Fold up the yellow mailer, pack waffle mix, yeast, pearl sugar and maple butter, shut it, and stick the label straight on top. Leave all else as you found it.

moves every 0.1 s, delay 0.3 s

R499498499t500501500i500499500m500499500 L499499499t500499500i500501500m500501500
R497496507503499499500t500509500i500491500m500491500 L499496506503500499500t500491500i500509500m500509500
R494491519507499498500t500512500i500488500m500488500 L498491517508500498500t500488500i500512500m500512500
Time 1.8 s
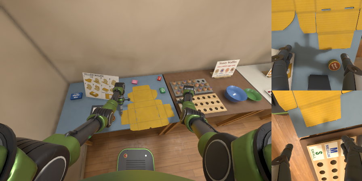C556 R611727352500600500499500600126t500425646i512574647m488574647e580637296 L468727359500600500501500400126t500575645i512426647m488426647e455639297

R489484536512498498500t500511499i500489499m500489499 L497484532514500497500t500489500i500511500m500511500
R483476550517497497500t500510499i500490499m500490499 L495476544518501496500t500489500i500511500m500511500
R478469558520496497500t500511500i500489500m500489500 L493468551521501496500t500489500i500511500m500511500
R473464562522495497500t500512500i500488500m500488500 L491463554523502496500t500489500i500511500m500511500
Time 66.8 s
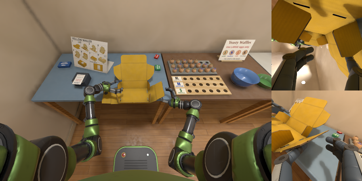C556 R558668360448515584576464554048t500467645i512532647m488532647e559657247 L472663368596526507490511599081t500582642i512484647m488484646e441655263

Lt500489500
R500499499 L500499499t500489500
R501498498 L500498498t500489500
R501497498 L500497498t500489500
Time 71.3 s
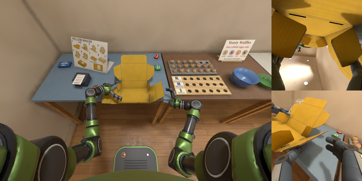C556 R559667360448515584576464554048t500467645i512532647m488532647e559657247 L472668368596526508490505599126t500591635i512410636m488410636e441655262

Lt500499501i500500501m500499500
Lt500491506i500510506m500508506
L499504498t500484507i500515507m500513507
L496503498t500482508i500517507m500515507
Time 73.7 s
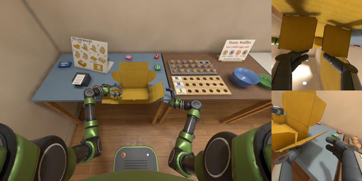C556 R559667360448515584576464554048t500467645i512532647m488532647e559657247 L470669366596526508490509599029t500522642i512475645m488475645e441655261

Lt500494499i500507499m500506499
Lt500495499i500507499m500506499
L500501499t500497500i500504500m500503500
Lt500502502i500500501m500500501
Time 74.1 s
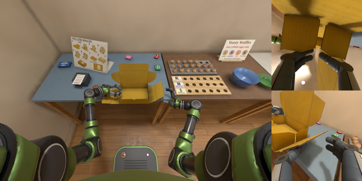C556 R559667360448515584576464554048t500467645i512532647m488532647e559657247 L470670366596526508489512599010t500512641i512485643m488485644e441655261

Lt500505503i500498502m500497502
Lt500507503i500497502m500496502
R498499500498500503500 Lt500507503i500497502m500495502
R492496502487502517500 L500502499t500507502i500497500
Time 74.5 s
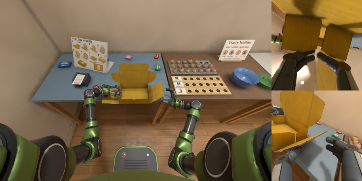C556 R559667360448515584576464554048t500467645i512532647m488532647e559657247 L470670366596526508489513599004t500509641i512487644m488488643e441656261

R484493505474505532500 L500504500t500507502i500497500m500497501
R476493507463506541500 L500505500
R471494508456506543500 L501506500t500506502
R468495507452507540500 L501507500m500499500
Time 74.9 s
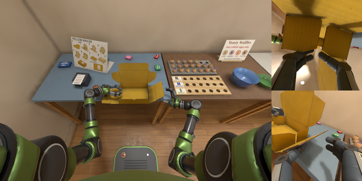C556 R558666360448516584579474555048t500467645i512532647m488532647e560657248 L470669366596526508489512599013t500513643i512483646m488483646e441656261

R466496505448508535500 L501508500t500507502i500498501
R464496502448510529500 Lm500499500
R463495502451511523500
R462487511462511517500t500499500
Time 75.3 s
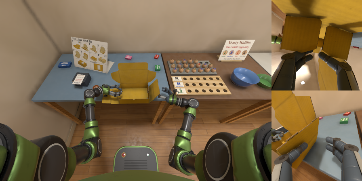C556 R551665363445527579583528549048t500467645i512532647m488532647e560657250 L470670366596526508488512599014t500513643i512482646m488482646e441656261

R462481522475510511500 Lm500499500
R464487530487507505500
R468500531494505498500
R474511528499502487500t500498501
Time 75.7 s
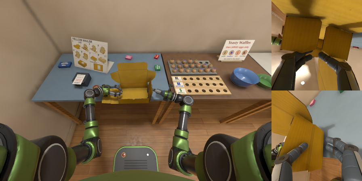C556 R539664364442550564573567514047t500468645i512532647m488532647e559657249 L470670366596526508488511599014t500513643i512482646m488481646e441656262

R480517524500501476500t500497501
R486518518501500473500
R491519512501500474500
R493519507500500476500t500499500
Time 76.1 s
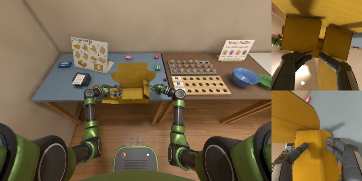C556 R529662373446557562573568501047t500468645i512532647m488532647e559657255 L470670366596526508488512599015t500513643i512482646m488481646e441656262

R494519503500500476500
R494518501500500476500
R495519501500500479500t500501500
R497522501500501489500
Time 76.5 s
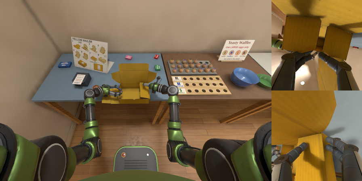C556 R526668377464569563589545502050t500465646i512532647m488532647e558656259 L470670366596527508488512599015t500513643i512482646m488480646e441656262

R500524500500501499500t500501500
R502520500500500504500t500501500
R502514500t500502500
hold
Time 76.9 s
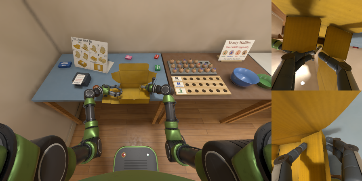C556 R525675378480575563597524502049t500465646i512532647m488532647e557656259 L470670366596526508488512599015t500513643i512482646m488480646e442656262

hold
hold
Rt500502500
R501501501500500499500t500501500i500495500m500495500
